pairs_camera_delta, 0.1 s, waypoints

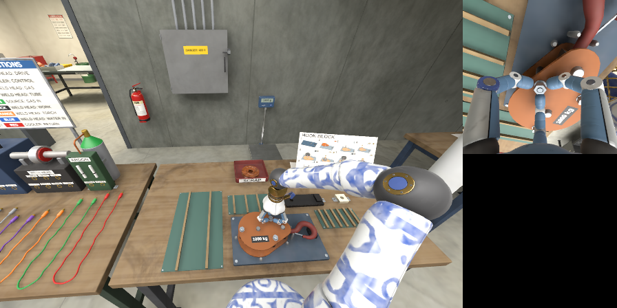R 172 287 745, 0 80 60, -8 60 -80, 24, tips 0 -20 132, 17 10 132, -17 11 133. Base. Camera 744, 0 -80 -60

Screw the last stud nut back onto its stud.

position x=+0 y=+0 z=+0 rotation rx=+0.0 ry=-14.0 rz=-10.5 grip=-1 thumb thumb_x=+0 thumb_y=+0 thumb_z=+0 index index_x=+0 index_y=+0 index_z=+0 middle middle_x=+1 middle_y=+0 middle_z=-1 | base forward=+0 left=+0 turn_left=+0.0
